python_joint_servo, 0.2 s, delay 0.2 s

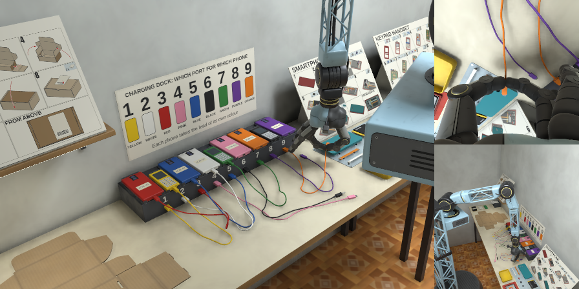R joints 45 68 -2 104 8 3 -67, 483 -449 57, 6 -9 -99, 97 25 3, 0, tips 0 -13 158, 30 110 168, 0 6 161, -30 110 168. Torso joints 793. Base. Camera 17 808 822, 52 -71 -48, -83 -55 -8
arm.servo_j([0.780, 1.183, -0.030, 1.814, 0.132, 0.044, -1.169])
arm.gripper.move(0.000)
arm.move_thumb(0.000, -0.013, 0.158)
arm.move_index(0.030, 0.110, 0.168)
arm.move_middle(0.000, 0.006, 0.161)
arm.move_ring(-0.030, 0.110, 0.168)
torso.move(0.793)
base.move(0.000, 0.000, 0.000)

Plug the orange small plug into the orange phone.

arm.servo_j([0.749, 1.099, 0.008, 1.818, 0.026, 0.180, -1.458])
arm.move_thumb(0.000, -0.010, 0.156)
arm.move_index(0.030, 0.113, 0.166)
arm.move_middle(0.000, 0.000, 0.157)
arm.move_ring(-0.030, 0.112, 0.167)
torso.move(0.795)
